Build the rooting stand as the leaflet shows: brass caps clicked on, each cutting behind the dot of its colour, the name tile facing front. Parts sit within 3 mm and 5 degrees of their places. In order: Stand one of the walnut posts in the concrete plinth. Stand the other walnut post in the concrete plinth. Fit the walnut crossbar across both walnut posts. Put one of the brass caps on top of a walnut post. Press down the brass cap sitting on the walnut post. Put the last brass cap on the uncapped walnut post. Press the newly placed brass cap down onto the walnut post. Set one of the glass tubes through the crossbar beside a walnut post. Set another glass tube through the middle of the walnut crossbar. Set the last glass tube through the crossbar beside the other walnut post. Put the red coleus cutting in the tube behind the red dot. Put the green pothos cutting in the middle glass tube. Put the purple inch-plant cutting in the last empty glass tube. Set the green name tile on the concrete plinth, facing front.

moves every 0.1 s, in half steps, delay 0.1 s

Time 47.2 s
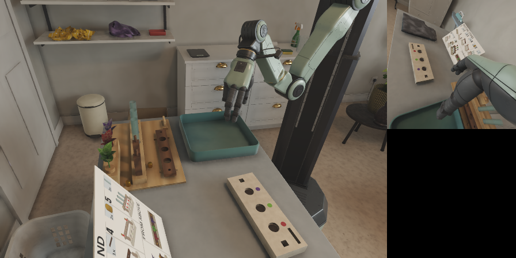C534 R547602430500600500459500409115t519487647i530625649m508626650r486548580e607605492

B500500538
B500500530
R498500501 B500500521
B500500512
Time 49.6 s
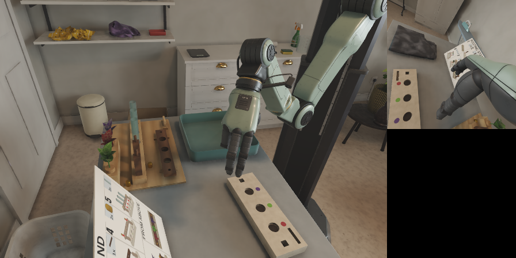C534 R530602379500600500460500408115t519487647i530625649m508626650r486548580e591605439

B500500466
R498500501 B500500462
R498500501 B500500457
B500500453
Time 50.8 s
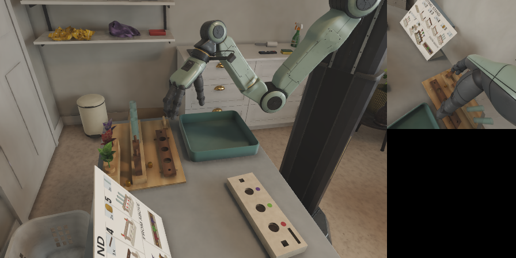C534 R494602443500600500423500437115t519487647i530625649m508626650r486548580e576605469

B500500432
B500500432
B500500432
B500500433
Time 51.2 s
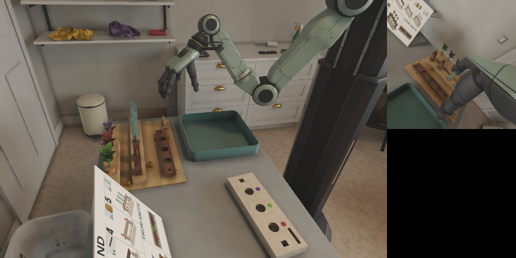C534 R489602475500600500411500455115t519487647i530625649m508626650r486548580e574605483

B500500435
B500500436
B500500438
B500500441
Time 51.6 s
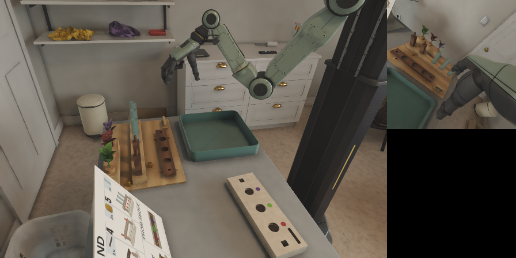C534 R490602506500600500404500473115t519487647i530625649m508626650r486548580e575605497

B500500444
B500500447
B500500451
B500500455
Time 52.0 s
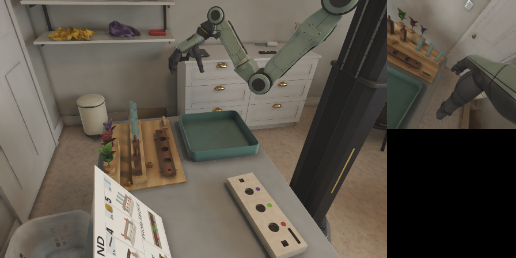C534 R496602531500600500401500490115t519487647i530625649m508626650r486548580e578605508

R499500498 B500500459
B500500464
B500500469
B500500474
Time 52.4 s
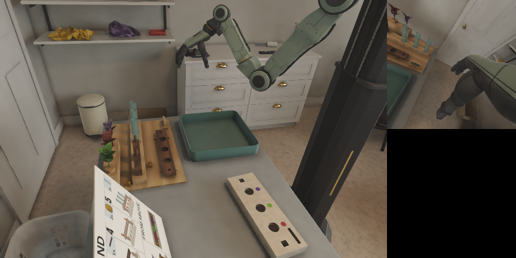C534 R502602547500600500400500501115t519487647i530625649m508626650r486548580e582605515

B500500479
R499500498 B500500485
B500500490
hold
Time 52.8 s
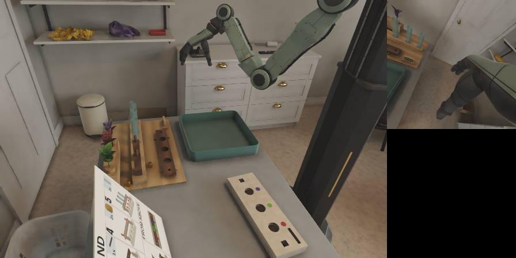C534 R505602555500600500400500507115t519487647i530625649m508626650r486548580e583605518

R499498498 B507500499
B519500501
B529500501
B530500501
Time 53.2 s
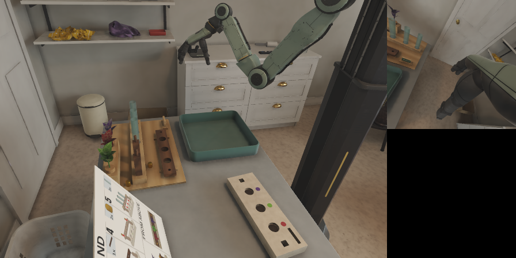C534 R499602555500600500400500507115t519487647i530625649m508626650r486548580e576605519

B521500500
hold
hold
hold
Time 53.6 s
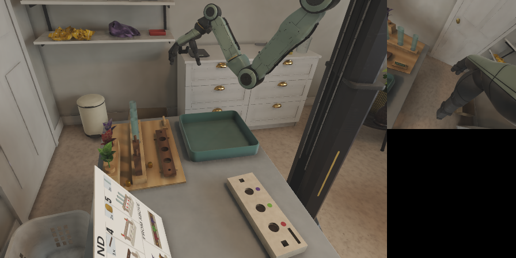C534 R493601555500600500400500507115t519487647i530625649m508626650r486548580e570605519

hold
hold
hold
hold
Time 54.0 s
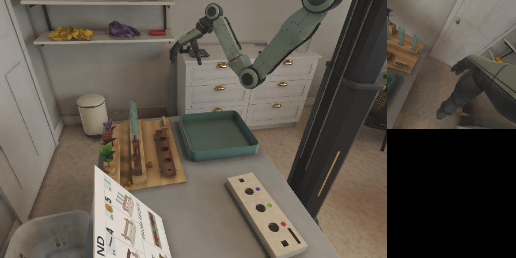C534 R492602555500600500400500507115t519487647i530625649m508626650r486548580e570605519

hold
hold
hold
R494502483t500503501i500495501m500497500
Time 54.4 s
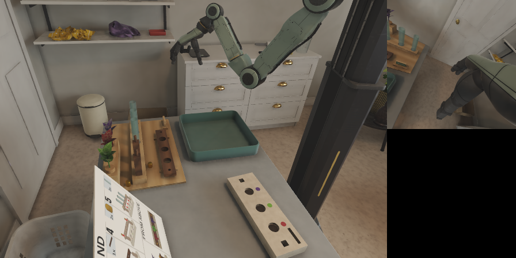C534 R492602555500600500400500507115t519487647i530625649m508626650r486548580e570605519

R490500462t500506501i500491501m500494500
R486502436t500509501i500489500m500491500
R479506412t500510500i500489500m500489500
R474508401t500510500i500490500m500489500
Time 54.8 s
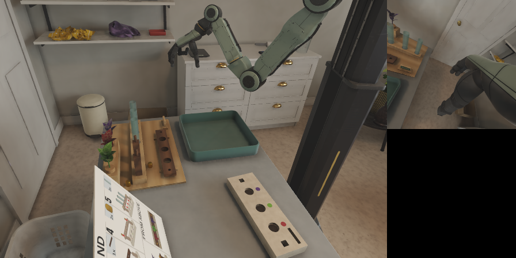C534 R489603542500600500400500507099t520496649i530612650m508617650r486548580e570607512

R474508401t500511500i500490500m500489500
R476510401t500511500i500489500m500489500
R476510401498498501500t500511500i501489500m500489500
R476510401498494501500t500511500i501495500m500489500
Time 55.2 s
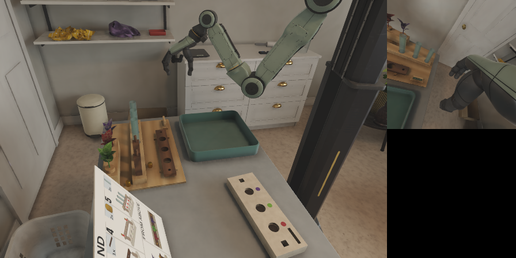C534 R482605517500600500400500506069t520511649i531598650m508601650r486548580e570609501

R474510401500494500500t500509500i500495500m500495500
R475510403500494500500t500503500i500497500m500495500
R476510402498492501500t500502500
R476510402498492501500
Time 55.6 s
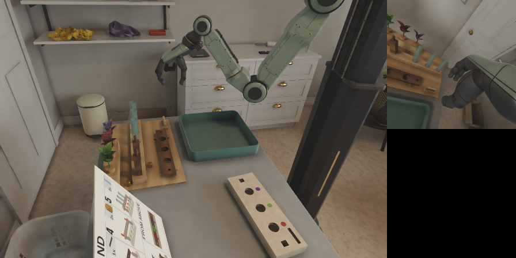C534 R476607495500600500400500500059t520517649i531594650m508595650r486548580e568609492

R475512403498492501500t500507499i500496499m500496499r500500498
R475514403498490501500t500502500i500499500m500499500r500500501
R475514403500490500500t500503500i500498500m500498500r500501500
R475514403500492500500t500498500i500502500m500501500r500500501
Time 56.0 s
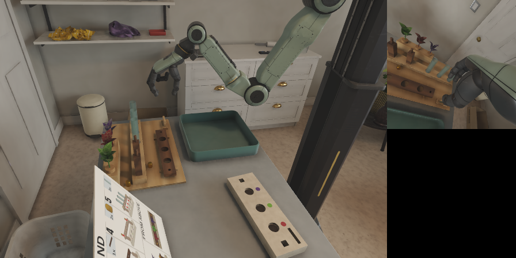C534 R470611473501600501400501494053t520520649i531592650m508593650r486549580e566608484

R476514402499492503500i500501500
R476514402499490503500
R475516403498490501500
R475520403498492501500
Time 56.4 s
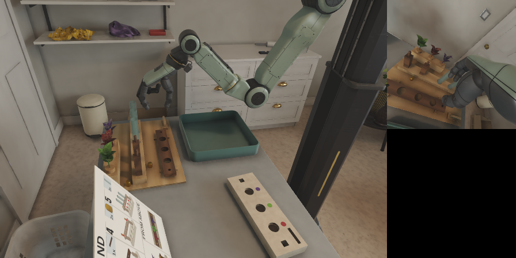C534 R465614453501600501401501487055t520519648i531594650m508593649r487548580e562606476

R476520405498492501500
R476522405498492501500
R476524405498492501500
R476528407499492503500
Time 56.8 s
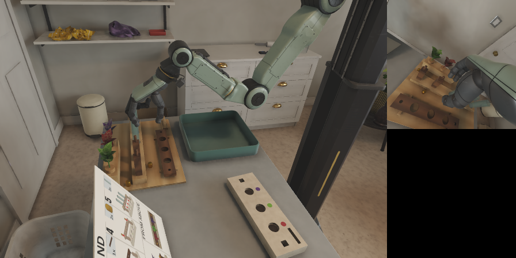C534 R459619432501600501402501481056t520519648i531594650m508593649r487548580e558603468

R475532410499494503500
R478540419498496501500
R483544433498496501500
R489538459
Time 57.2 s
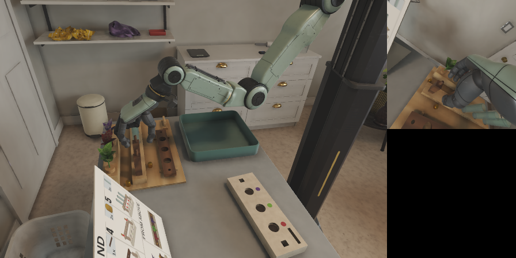C534 R454627413501600501403502477056t520519648i531594650m508593649r487548580e555598460

R495528485
R498514496
hold
hold
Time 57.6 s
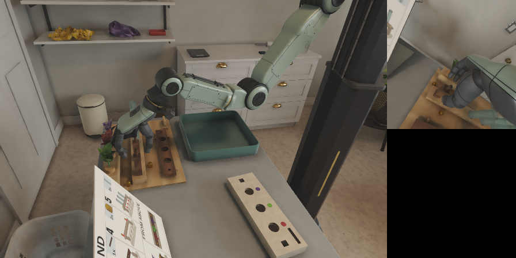C534 R454631411501600500403501477056t520519648i531594650m508593649r487548580e555598459

hold
hold
R504514503498498501500t500503500i500497500m500497500
R505528502t500507500i500493500m500494500
R503540501t500510500i500490500m500491500
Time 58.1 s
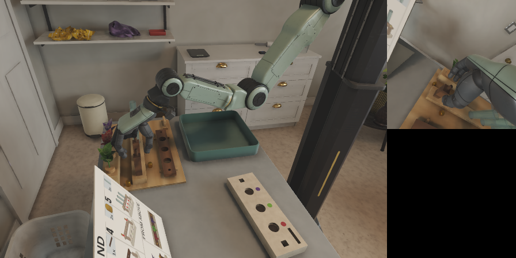C534 R454635411500600500403500476050t520521648i531591650m508591649r487548580e557600460

R500542500t500511500i500489500m500489500
R500536500t500510500i500489500m500489500
R500524500t500509500i500489500m500489500
R500512500t500508500i500495500m500496500
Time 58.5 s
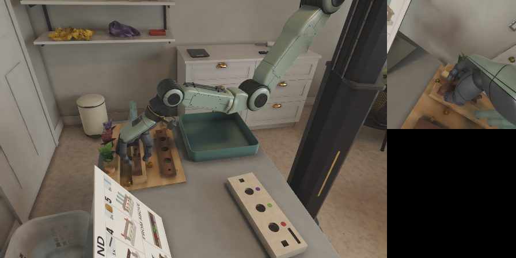C534 R454642411500600500403500476028t520532648i531579650m508579650r487548580e558601461

Rt500502500i500496500m500496500
Rt500502499i499497499m500499499
Rt501512496i498492497m500493497r500500497
Rt502522493i498489496m500490496r500500496
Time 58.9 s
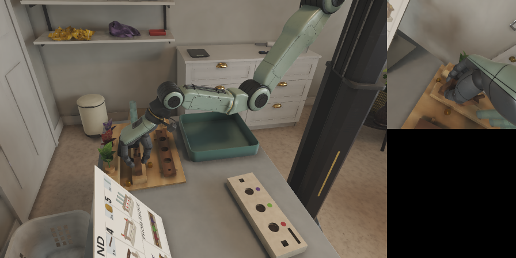C534 R454643411500600499403500476020t520535648i531574650m508575649r487548579e558601461

hold
Ri499489497m499490497r500500496
hold
R500498500t502520494m499491497r500500497
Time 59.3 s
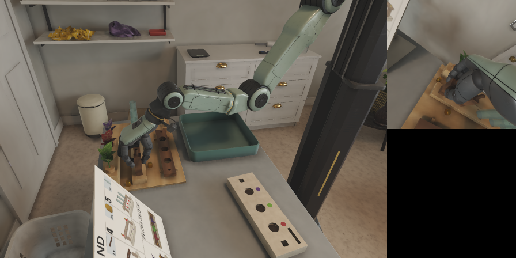C534 R454643411500600499403500476018t520536648i531574650m508574649r487548575e558601461

R500488500t502519494i498490497r500501497
R500476500t502518495m500492497r500501497
R501466502t502517495i499491497m500493497r500501497
R504462498t502516495r500501497
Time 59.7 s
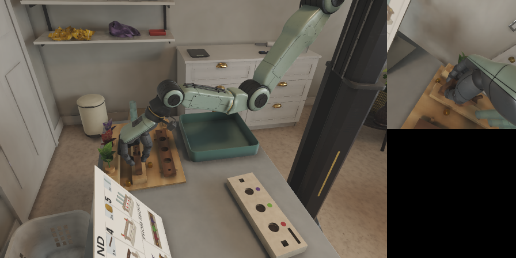C534 R454638411500600499403500476019t520536648i530574650m508574649r487549570e558600461

R516464492i499492497
R533468481500498500500t501515496i499492498r500501498
R557476467r500502499
R578480455t501516496
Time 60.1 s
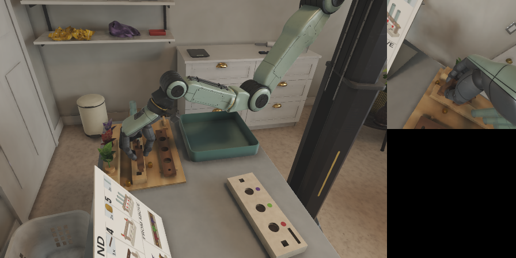C534 R460632408500600499403499476019t520536648i531574650m508574649r486551568e561602459

R587484450502498499500
R589488450t501515496i498493498m500494498
R587492450501498497500
R587494450t501513497
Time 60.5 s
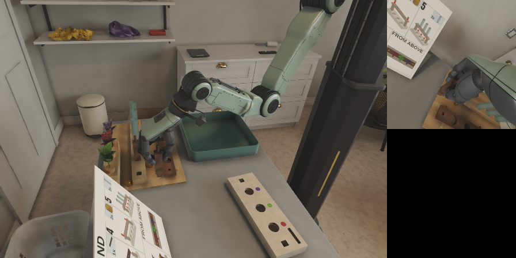C534 R479628397499600500403499475019t520536648i531574650m508574650r486552568e571606456

R589496450499498498500i499493498m500495498
R591494449499496498500t501512497
R590496451i500494498
R587498450501498497500t501511497m499495498
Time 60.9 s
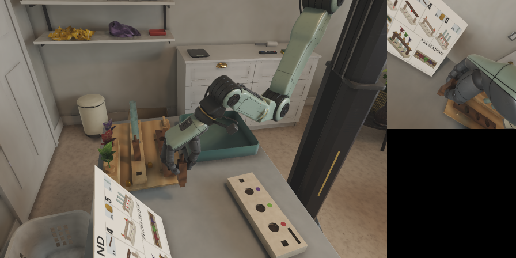C534 R499627386500600499404499473019t520536648i530574650m508574650r486552568e581609454

R589500450501498497500
R589500450501496497500
R589500450
R589502450499498498500
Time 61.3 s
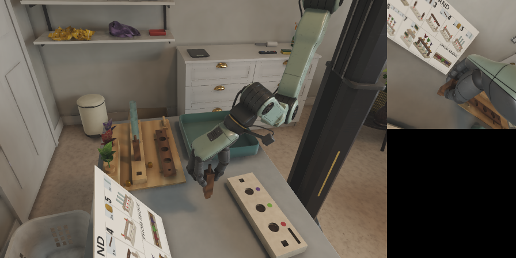C534 R519627374500600500404500471019t520536648i531574650m508574650r486552568e588610451

R589504450499498498500
R587504450
R587504450501496497500
R587506450
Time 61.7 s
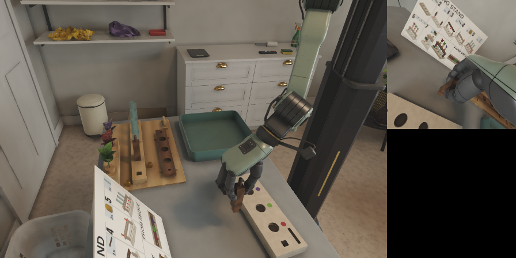C534 R538628363501600500405501470019t519536648i531574650m508574650r486552568e595609447

R587508450
R588512452499498498500
R581516456
R570518461
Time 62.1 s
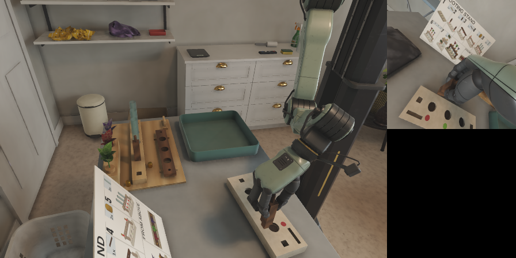C534 R560631350501600500405501468019t519536648i531574650m508574650r486552568e601608441

R547518473
R524518486
R509512496
hold
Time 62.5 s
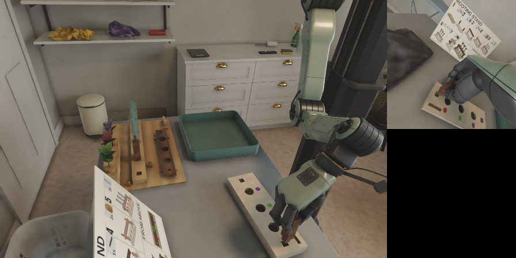C534 R567635346501600500405501468019t519536648i531574650m508574650r486552568e604607440

hold
hold
hold
R501504502500498500500t502512497
R504510503501498502500
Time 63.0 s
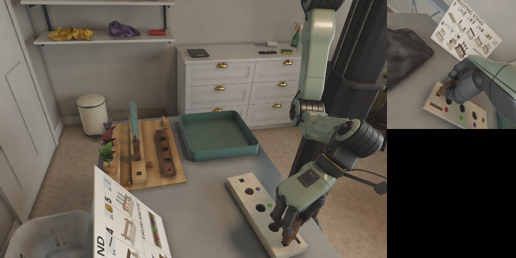C534 R567635346502600500405502468019t520536648i531574650m508574650r486552568e604607440

R503514501
R500514500
R498514501
R501512502
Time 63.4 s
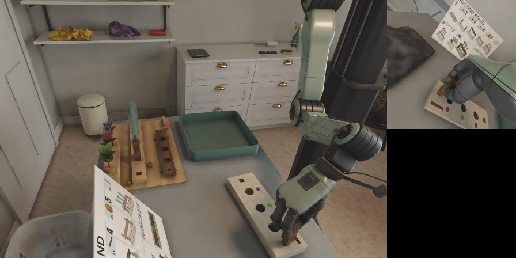C534 R567638346501600501406501467019t520536648i531574650m508574650r486552568e604608441

hold
R500500500
hold
hold
